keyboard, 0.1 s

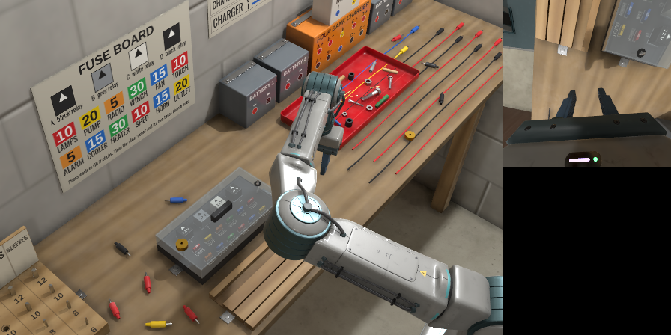R 153 1051 1016, -1 100 -1, -93 0 36, 42. Base. Camera 1150, 1 72 69, 100 -1 0

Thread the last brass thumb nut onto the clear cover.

> d20 w14 q5
